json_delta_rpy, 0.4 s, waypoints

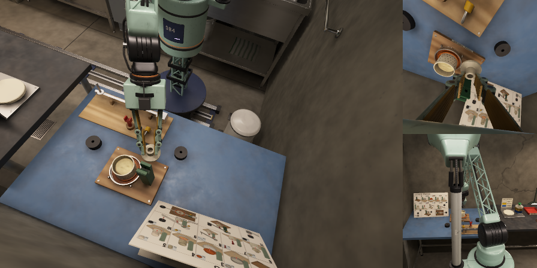R 850 212 155, 51 21 -84, -39 92 0, 31. Camera 1091 401 830, -48 -4 -88, -33 94 13

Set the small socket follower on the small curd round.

{"arm": {"position": {"x": 53.4, "y": -65.1, "z": 26.7}, "rotation": {"roll": -0.4, "pitch": 0.3, "yaw": -0.5}, "grip": 0.12}}
